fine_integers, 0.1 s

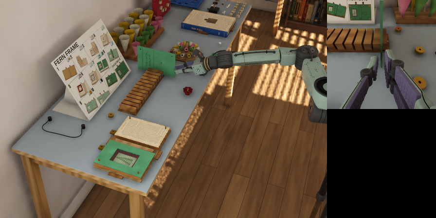R 902 -224 55, 88 1 -47, 1 -100 0, 12. Base. Camera 330 1406 1220, 29 -72 -63, -92 -38 1
90245,-22405,5472,-26848,-78,-16166,1214,0,0,0

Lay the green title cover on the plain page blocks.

92326,-22368,4372,-26826,-23,-16200,1214,16,-24,-1
